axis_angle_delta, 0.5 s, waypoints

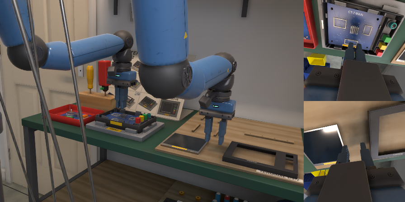R 477 -258 49, 0 0 -100, 0 -100 0, 30. L 492 91 96, 0 0 -100, 1 -100 0, 7. Base. Camera -306 -431 357, 87 43 -25, 46 -89 4

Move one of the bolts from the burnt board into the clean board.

right position: 0.0 0.0 0.0; rotation: -0.41 -0.20 -0.89 0.1
left position: -1.6 -4.8 -2.8; rotation: -0.77 0.55 -0.32 0.5; gripper: 0.0
base: 0.0 0.0 0.0
